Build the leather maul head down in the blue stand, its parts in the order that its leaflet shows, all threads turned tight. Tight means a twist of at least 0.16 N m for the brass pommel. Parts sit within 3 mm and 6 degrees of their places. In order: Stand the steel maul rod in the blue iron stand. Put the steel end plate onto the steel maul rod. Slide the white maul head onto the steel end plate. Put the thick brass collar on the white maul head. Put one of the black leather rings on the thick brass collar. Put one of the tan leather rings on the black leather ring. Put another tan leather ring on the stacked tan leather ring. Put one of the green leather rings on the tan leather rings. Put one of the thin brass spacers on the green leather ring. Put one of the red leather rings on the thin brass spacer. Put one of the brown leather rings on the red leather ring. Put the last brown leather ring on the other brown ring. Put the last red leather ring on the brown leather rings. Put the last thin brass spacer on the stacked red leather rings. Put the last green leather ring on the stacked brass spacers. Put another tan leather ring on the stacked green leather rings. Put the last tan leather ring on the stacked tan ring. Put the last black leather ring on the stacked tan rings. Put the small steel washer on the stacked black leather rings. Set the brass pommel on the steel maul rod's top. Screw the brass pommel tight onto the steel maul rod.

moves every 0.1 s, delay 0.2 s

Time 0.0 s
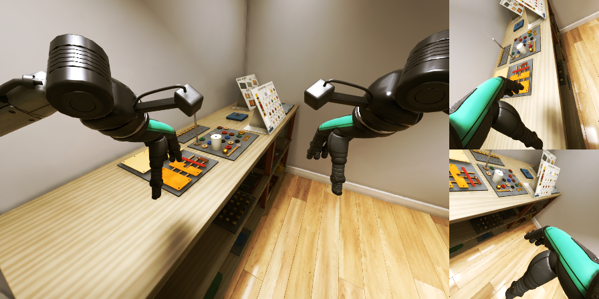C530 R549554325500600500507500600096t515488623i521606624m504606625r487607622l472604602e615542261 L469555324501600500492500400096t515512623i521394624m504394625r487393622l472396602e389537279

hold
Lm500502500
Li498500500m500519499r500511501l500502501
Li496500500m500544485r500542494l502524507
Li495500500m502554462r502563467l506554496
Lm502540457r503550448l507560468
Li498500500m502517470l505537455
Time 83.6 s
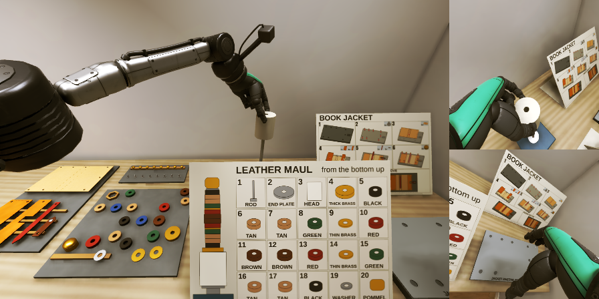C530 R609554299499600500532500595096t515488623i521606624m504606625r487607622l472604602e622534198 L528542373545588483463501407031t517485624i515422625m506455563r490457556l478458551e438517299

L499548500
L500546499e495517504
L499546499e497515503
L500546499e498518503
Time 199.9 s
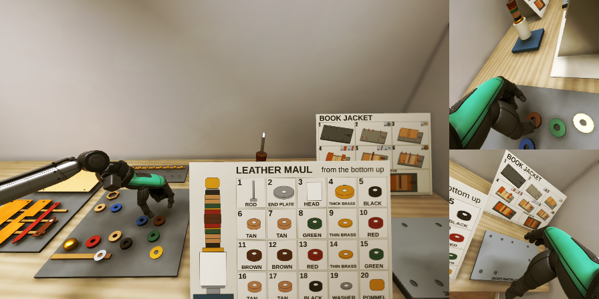C530 R609554300499600500532500595096t515488623i521606624m504606625r487607622l472604602e622534198 L449604343511599487422500437025t515481624i515425625m506456574r490459566l478461559e379552264

hold
hold
L500500501
L499502501500501500500
L499504501
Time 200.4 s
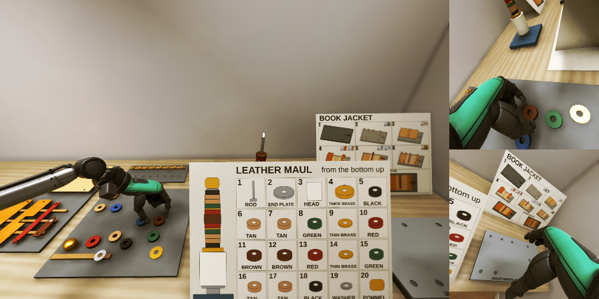C530 R609554300499600500533500595096t515488623i521606624m504606625r487607622l472604602e622534198 L447606342510599487422500437025t515481624i515425625m506456574r490459566l478461559e378552264

L500505500
L500505500
L500505500
L500505500
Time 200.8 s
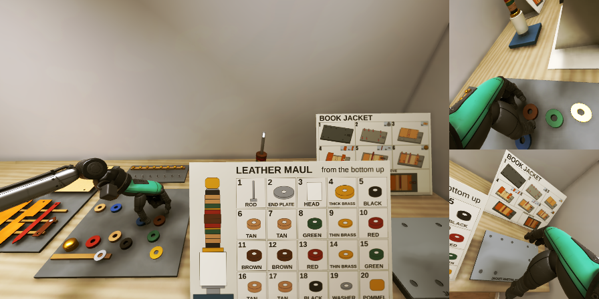C530 R609554300499600500533500595096t515488623i521606624m504606625r487607622l472604602e622534198 L447608342510599486422500438025t515481624i515425625m506456574r490459566l478461559e379552264

L500505500
L500505500
L500504500
L500503500
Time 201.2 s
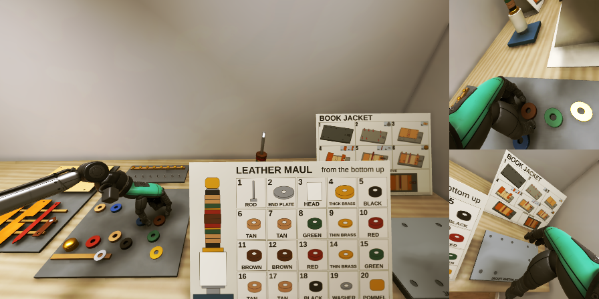C530 R609554300499600500533500595096t515488623i521606624m504606625r487607622l472604602e622534198 L447610342510599486422500438025t515481624i515425625m506456574r490459566l478461559e379553264

L500503500
L500503499
L500499499i500499500
hold
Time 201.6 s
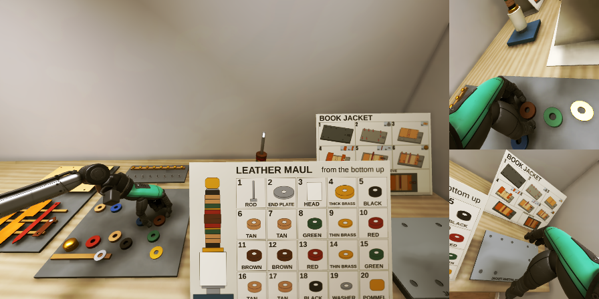C529 R609554300499600500533500595096t515488623i521606624m504606625r487607622l472604602e622534198 L447611343511599487422500438025t515481624i515425625m506456574r490459566l478461559e379553265

hold
L499500500
hold
L500500500
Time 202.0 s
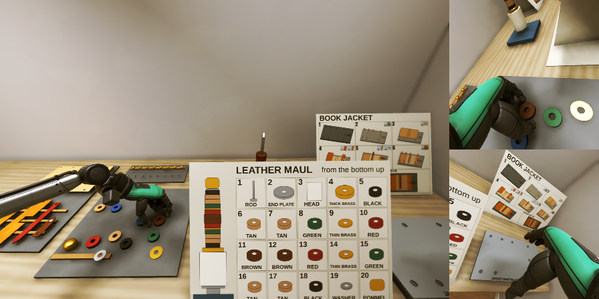C530 R609554300499600500533500595096t515488623i521606624m504606625r487607622l472604602e622534198 L447611342510599486422500438026t515481624i515424625m506456574r490459566l478461559e379553264

Lt500495500i500505500
hold
Lt500495500i500505500
Lt500496500i500505500
Lt500496500i500505500
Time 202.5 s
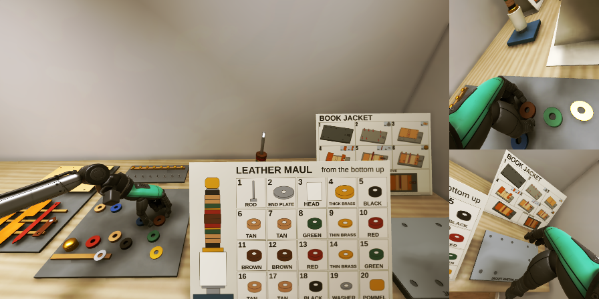C530 R609554300499600500533500595096t515488623i521606624m504606625r487607622l472604602e622534198 L447611342510599486422500438019t515477624i515428626m506456574r490459566l478461559e379553264

Lt500499500i500503500
Lt501495499i501507499m500500499r500500499l500500499
Lt501492498i501509498m500500497r500500497l501500497
L499497500
L499492500t501490498i501510498m500500497r500500497l501499497
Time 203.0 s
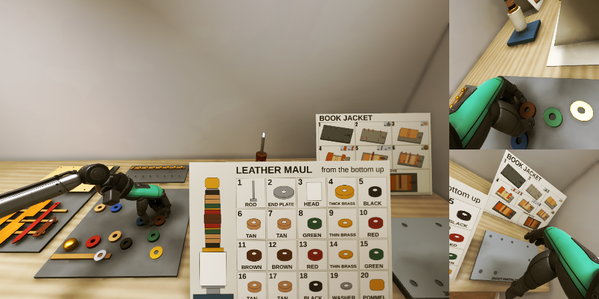C530 R609554300499600500533500595096t515488623i521606624m504606625r487607622l472604602e622534198 L447611342510599487422500438017t515475625i515430626m506456573r490459565l478461559e379553264

L500484500500499500500m500500497r500500497
L501477500500497500500m500500497l500500498
L503469501500494500500m500500497r500500497l500500498
L508462504500491500500
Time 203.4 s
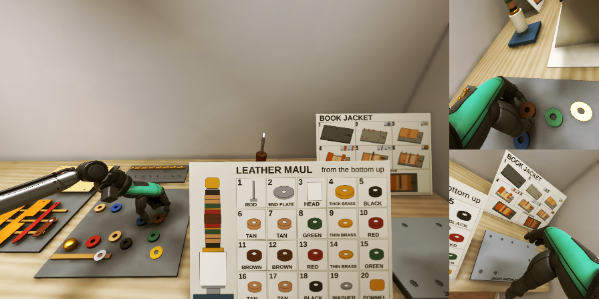C530 R609554300499600500533500595096t515488623i521606624m504606625r487607622l472604602e622534198 L447608342510599487422500437016t515475624i515430626m506456570r490459562l479460555e379552264

L516458507500490500500m500500497r500499497l500499498
L526459512500491500500
L534462515500492500500m500500497r500499498l500499498
L538466517500492500500e519492529
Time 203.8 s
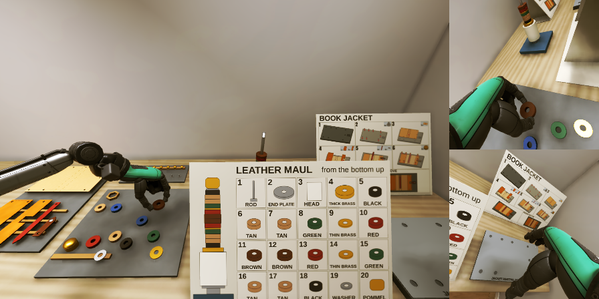C529 R609554300500600500533500595096t515488623i521606624m504606625r487607622l472604602e622534198 L452591344512599488431500428016t515475624i515430626m506456566r490459558l479460553e380549267

L540468518500493500500
L540469518500493500500m500499499r499499499l500499499
L541470518501493500500
L541470518501493500500
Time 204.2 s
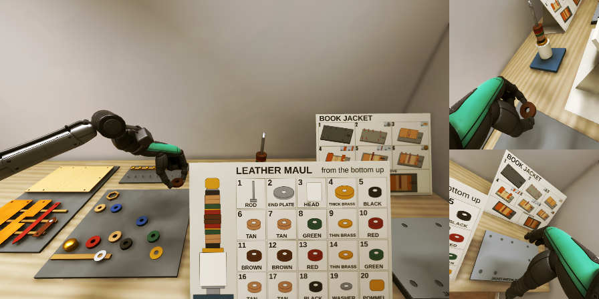C529 R609554300500600500533500595096t515488623i521606624m504606625r487607622l472604602e622534198 L468577352513598489439499421016t515475624i515430626m506456563r490458557l478459551e390546281

L541471518501493500500
L541471518500494500500e535482524
L541471518500494500500
L541471518501494500500
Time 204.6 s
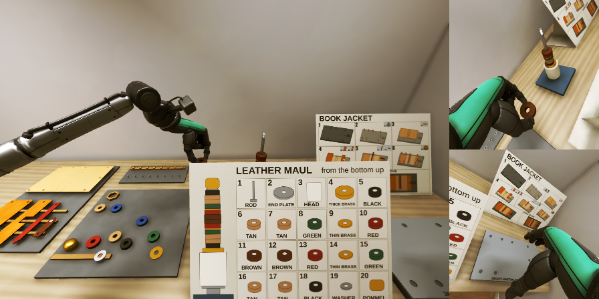C529 R609554300500600500533500595096t515488623i521606624m504606625r487607622l472604602e622534198 L486564359514599491448499415017t515475624i515430626m506455563r490458556l478458551e405540293

L542472518501494500500
L542473518501492500500
L542478518501492500500
L540485518501493500500
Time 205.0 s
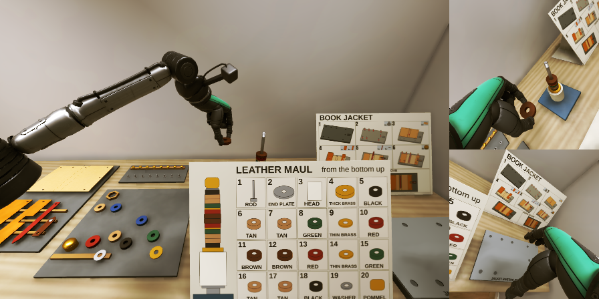C530 R609554299500600500533500595096t515488623i521606624m504606625r487607622l472604602e622534198 L501553366515598491454499411017t515475624i515430626m506455563r490458556l478458551e419533299

L535495515501494500500
L526504512
L516507508
hold
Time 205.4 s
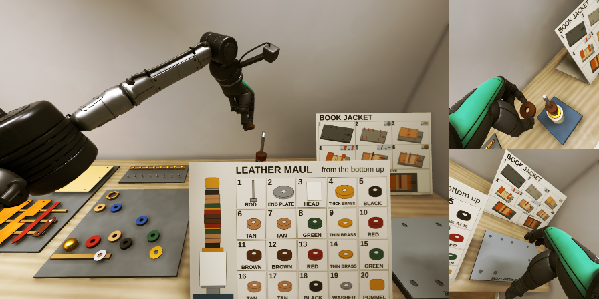C530 R609554299500600500533500595096t515488623i521606624m504606625r487607622l472604602e622534198 L520547373516599493464499407017t515475624i515430626m506455563r490458556l478458551e443527301

hold
hold
L500500499
L501500499
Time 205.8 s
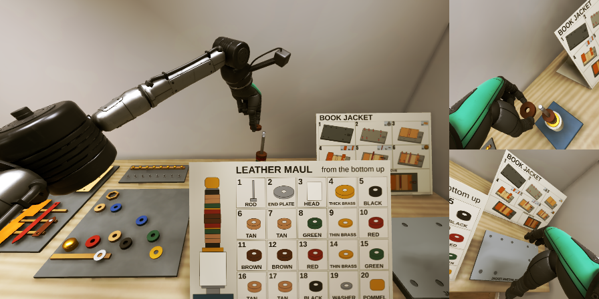C530 R609554299499600500532500595096t515488623i521606624m504606625r487607622l472604602e622534198 L522548375516599494464500407017t515475624i515430626m506455563r490458556l478458551e445528302

L503500499
L504500499e502496499
L505500498
L505500497
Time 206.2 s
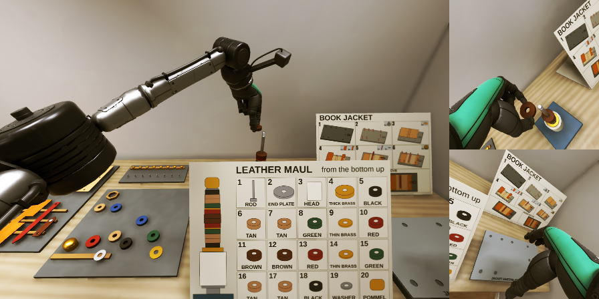C530 R609554299499600500533500595096t515488623i521606624m504606625r487607622l472604602e622534198 L523548375516599494464500407017t515475624i515430626m506455563r490458556l478458551e445528302

L505500497
L505500498
L505500498
L504500498
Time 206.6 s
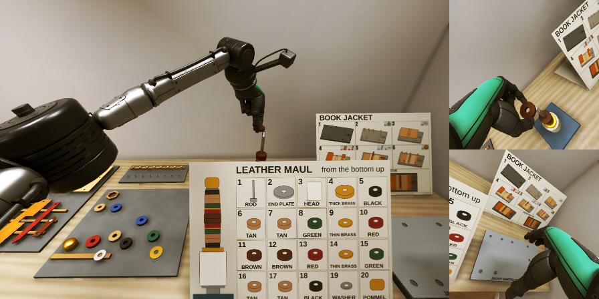C530 R609554299499600500533500595096t515488623i521606624m504606625r487607622l472604602e622534198 L525549374516599494464500407017t515475624i515430626m506455563r490458556l478458551e446527301

L504500498
L505500498
L505501498
L504501498
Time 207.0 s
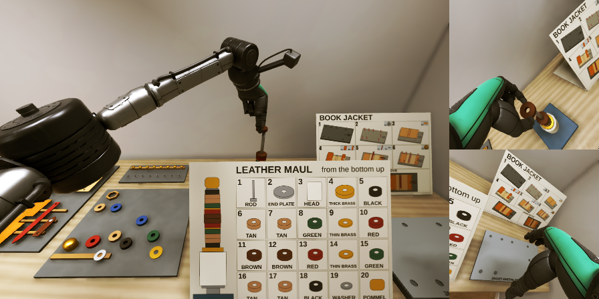C530 R609554299499600500533500595096t515488623i521606624m504606625r487607622l472604602e622534198 L527549373516599494464500407017t515475624i515430626m506455563r490458556l478458551e448527301

L502501499
L500502500
L499504500
L499505500
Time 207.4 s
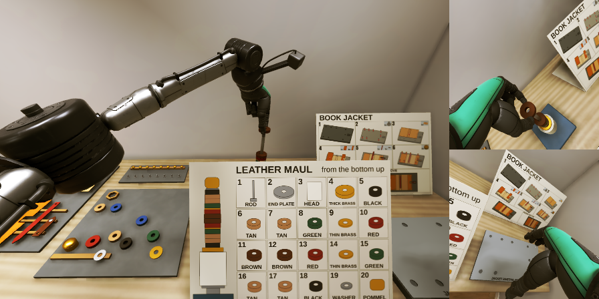C530 R609554299499600500533500595096t515488623i521606624m504606625r487607622l472604602e622534198 L529549372516599494464500407017t515475624i515430626m506455563r490458556l478458551e448527301

L500505500
L500505499
L500505499
L500505500
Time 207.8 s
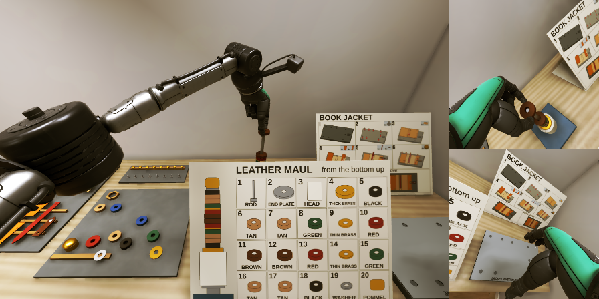C530 R609554299499600500532500595096t515488623i521606624m504606625r487607622l472604602e622534198 L529552372516599494464500407017t515475624i515430626m506455563r490458556l478458551e447528301

hold
hold
hold
L498505500497500493500
